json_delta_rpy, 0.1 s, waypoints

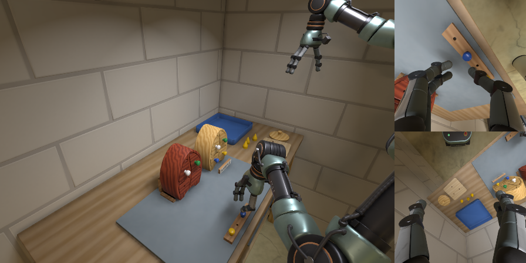R 621 19 1349, 0 0 -100, 0 100 0, 126, tips 0 -75 146, 12 74 147, -12 74 147. L 376 407 946, 14 20 -97, -98 15 -11, 29, tips 0 24 146, 12 -23 146, -12 -23 146. Base. Camera -72 736 1520, 83 -29 -47, -32 -95 1

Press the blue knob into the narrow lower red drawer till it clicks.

{"right": {"position": {"x": 0.1, "y": 0.1, "z": -0.2}}, "left": {"position": {"x": -11.0, "y": -7.1, "z": -4.6}, "rotation": {"roll": -3.5, "pitch": 6.6, "yaw": -1.1}, "thumb": {"thumb_x": 0.0, "thumb_y": -0.8, "thumb_z": 0.0}, "index": {"index_x": 0.0, "index_y": -0.1, "index_z": -0.1}, "middle": {"middle_x": 0.0, "middle_y": -0.1, "middle_z": 0.0}}, "base": {"forward": 0.0, "left": 0.2, "turn_left": 0.0}}
